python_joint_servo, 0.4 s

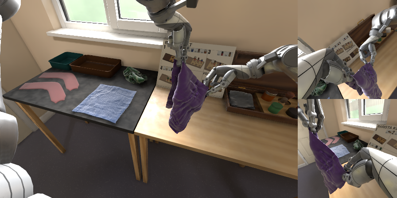R joints 57 49 -31 107 106 -72 28, 586 -72 227, -51 45 -74, 67 74 -1, 0, tips 18 47 133, 26 59 135, 6 56 134, -11 46 60. L joints 112 64 -79 107 -85 66 -123, 543 49 357, -4 -13 -99, -95 31 -1, 0, tips 18 -46 135, 28 -53 136, 4 -52 135, -11 -46 60. Torso joints 641. Base. Head 17 41. Camera 136 25 548, 71 22 -66, 29 -96 0
right.servo_j([0.989, 0.857, -0.536, 1.861, 1.856, -1.252, 0.482])
right.gripper.move(0.000)
right.move_thumb(0.018, 0.047, 0.133)
right.move_index(0.026, 0.059, 0.135)
right.move_middle(0.006, 0.056, 0.134)
right.move_ring(-0.011, 0.046, 0.060)
left.servo_j([1.959, 1.113, -1.376, 1.868, -1.484, 1.153, -2.147])
left.gripper.move(0.000)
left.move_thumb(0.018, -0.046, 0.135)
left.move_index(0.028, -0.053, 0.136)
left.move_middle(0.004, -0.052, 0.135)
left.move_ring(-0.011, -0.046, 0.060)
torso.move(0.641)
base.move(0.000, 0.000, 0.000)
head.move(0.299, 0.722)

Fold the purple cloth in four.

right.servo_j([1.045, 0.927, -0.582, 1.964, 1.687, -1.253, 0.580])
right.gripper.move(0.001)
right.move_thumb(0.019, 0.065, 0.125)
right.move_index(0.024, 0.050, 0.131)
right.move_middle(0.005, 0.047, 0.130)
right.move_ring(-0.011, 0.046, 0.061)
left.servo_j([2.029, 1.077, -1.446, 1.923, -1.565, 1.239, -1.836])
left.move_thumb(0.021, -0.072, 0.124)
left.move_index(0.022, -0.040, 0.130)
left.move_middle(0.005, -0.040, 0.129)
torso.move(0.643)
